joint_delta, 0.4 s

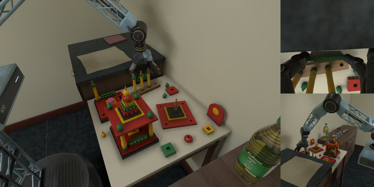R joints -38 57 -37 93 56 45 -26, 785 201 846, 7 13 -99, 100 -2 7, 81, tips 0 -54 176, 30 104 173, 0 50 178, -30 95 177. Torso joints 533. Base. Camera 504 -579 1364, 24 74 -63, 93 -36 -7

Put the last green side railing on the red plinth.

R498494496499492507506485t500510499i500504497m500483498r500500500 B500500500
